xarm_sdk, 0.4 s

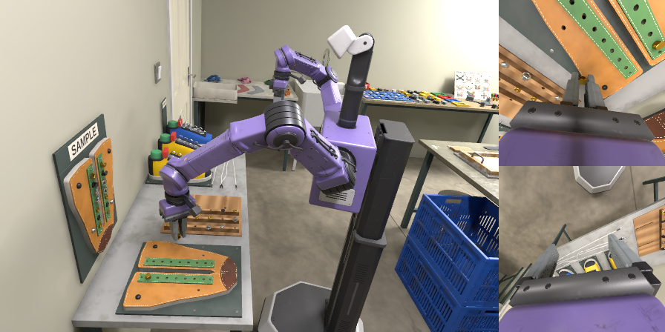R 325 -224 318, 0 0 -100, 0 100 0, 94. L 495 399 66, 0 -1 -100, 65 76 -1, 16. Base. Camera 141 1113 707, 19 -87 -45, -97 -25 8
right.set_servo_cartesian([325.4, -223.9, 318.1, 179.9, 0.1, -180.0])
right.set_gripper_position(850)
left.set_servo_cartesian([495.0, 399.1, 65.6, -179.5, 0.2, 139.3])
left.set_gripper_position(142)
base.move(0.0, 0.0, 0.0)

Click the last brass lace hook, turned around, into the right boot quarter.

right.set_servo_cartesian([325.6, -223.8, 317.9, 180.0, 0.0, -180.0])
left.set_servo_cartesian([529.0, 472.9, 65.3, -179.9, -0.1, 188.9])
left.set_gripper_position(0)
